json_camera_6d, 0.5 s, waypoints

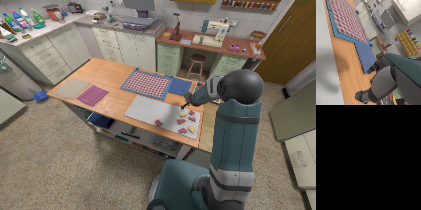R 230 -31 892, 21 43 88, -21 -86 47, 36, tips 15 11 125, 15 82 125, 6 44 74. Base. Head 19 53. Camera 772, 0 -60 -80
{"arm": {"position": [0.230, -0.031, 0.892], "rotation": [-0.954, 0.286, 0.087, -0.214, -0.857, 0.470], "gripper": 0.036, "thumb": [0.015, 0.011, 0.125], "index": [0.015, 0.082, 0.125], "middle": [0.006, 0.044, 0.074]}, "base": [0.000, 0.000, 0.000], "head": [0.337, 0.926]}

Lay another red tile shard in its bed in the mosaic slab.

{"arm": {"position": [0.063, 0.067, 0.830], "rotation": [-0.904, 0.401, -0.149, -0.418, -0.758, 0.501], "gripper": 0.037, "thumb": [0.015, 0.011, 0.125], "index": [0.015, 0.082, 0.125], "middle": [0.007, 0.044, 0.074]}, "base": [0.000, 0.000, 0.000], "head": [0.337, 0.926]}
